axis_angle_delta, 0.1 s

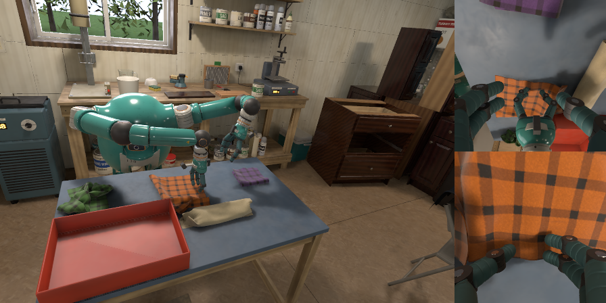R 467 204 28, -2 -1 -100, -100 -5 2, 35, tips 0 -27 143, 12 26 145, -12 23 145. L 447 345 164, 1 -37 -93, 100 2 0, 67, tips 0 43 146, 12 -41 147, -12 -41 147. Base. Camera 1330 -113 689, -79 40 -46, 40 91 11

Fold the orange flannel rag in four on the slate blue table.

right position: 0.4 0.1 0.0; gripper: 5.7; thumb: 0.0 -1.1 0.2; index: 0.0 1.0 0.2; middle: 0.0 1.3 0.2
left position: 0.0 0.0 0.0; gripper: 6.7; thumb: 0.0 0.0 0.0; index: 0.0 0.0 0.0; middle: 0.0 0.0 0.0
base: 0.0 0.0 0.0
